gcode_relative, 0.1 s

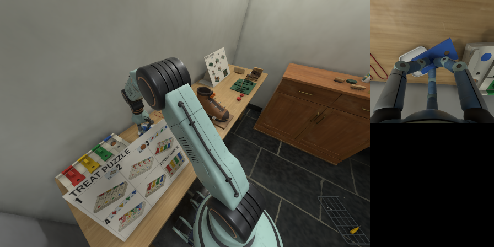R 534 -95 91, 1 0 -100, 43 90 0, 11, tips 0 -14 145, 10 6 145, -12 7 145. Base. Camera 25 147 666, 43 -55 -72, -79 -62 0

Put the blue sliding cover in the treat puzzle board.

G91 G1 X-7.3 Y16.3 Z-0.1 A0.1 B0.1 C8.2 S0.0
